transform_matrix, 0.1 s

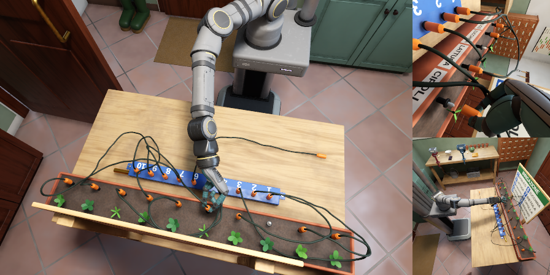R 755 -71 157, 76 -28 -58, 37 93 4, 2, tips 13 29 104, 13 51 105, 6 37 52. Base. Camera 871 -19 892, -40 -13 -91, -21 98 -4
matrix: -0.527 0.370 0.765 0.755 0.244 0.928 -0.281 -0.071 -0.814 0.038 -0.579 0.157; gripper: 0.002; thumb: 0.013 0.029 0.104; index: 0.013 0.051 0.105; middle: 0.006 0.037 0.052
base: 0.000 0.000 0.000

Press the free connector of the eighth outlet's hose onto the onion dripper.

matrix: -0.527 0.370 0.766 0.755 0.244 0.928 -0.281 -0.071 -0.814 0.039 -0.579 0.157; gripper: 0.000; thumb: 0.013 0.039 0.101; index: 0.014 0.040 0.102; middle: 0.006 0.037 0.053
